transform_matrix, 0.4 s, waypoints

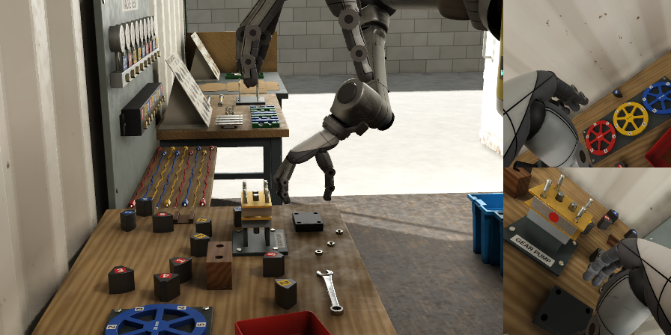R 436 -329 918, 0 0 -100, 100 1 0, 73, tips 11 6 134, 25 95 135, 7 96 135, -12 96 131. L 500 341 1265, 0 0 -100, -100 0 0, 104, tips 9 10 133, 25 -112 135, 6 -113 135, -11 -113 131. Base. Camera 571 1071 1349, -1 -97 -25, -100 2 -2
right matrix: -0.014 1.000 0.000 0.436 1.000 0.014 -0.001 -0.329 -0.001 0.000 -1.000 0.918; gripper: 0.073; thumb: 0.011 0.006 0.134; index: 0.025 0.095 0.135; middle: 0.007 0.096 0.135; ring: -0.012 0.096 0.131
left matrix: 0.001 -1.000 -0.003 0.500 -1.000 -0.001 0.000 0.341 0.000 0.003 -1.000 1.265; gripper: 0.104; thumb: 0.009 0.010 0.133; index: 0.025 -0.112 0.135; middle: 0.006 -0.113 0.135; ring: -0.011 -0.113 0.131
base: 0.000 0.000 0.000

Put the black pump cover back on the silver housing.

right matrix: -0.012 1.000 0.000 0.436 1.000 0.012 0.000 -0.325 0.000 0.000 -1.000 0.868
left matrix: 0.002 -1.000 -0.002 0.499 -1.000 -0.002 0.001 0.342 -0.001 0.002 -1.000 1.266
